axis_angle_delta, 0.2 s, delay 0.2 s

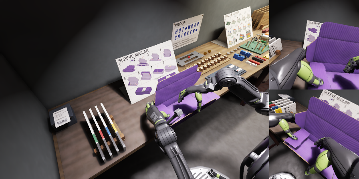R 392 -19 914, -14 26 -96, 97 21 -8, 92, tips 15 -7 124, 21 101 125, 4 100 125, -13 101 121, -28 101 104. L 464 113 897, 37 -69 -63, -93 -29 -23, 94, tips 15 6 124, 22 -103 125, 4 -103 125, -13 -104 121, -28 -101 104. Base. Camera 116 441 1495, 64 -34 -69, -52 -85 -7

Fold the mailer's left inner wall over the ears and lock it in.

right position: 1.1 6.4 -2.0; rotation: 0.92 -0.30 0.25 9.7; gripper: 9.3; thumb: 0.0 0.0 0.0; index: 0.0 0.0 0.0; middle: 0.0 0.0 0.0; ring: 0.0 0.0 0.0; little: 0.0 0.0 0.1
left position: 0.0 0.0 -0.1; rotation: 0.78 -0.63 -0.02 0.4; gripper: 9.1; thumb: -0.3 -0.1 0.0; index: 0.0 0.2 0.1; middle: 0.0 0.0 0.0; ring: 0.0 0.0 0.0; little: -0.1 -0.1 0.0
base: 0.0 0.0 0.0
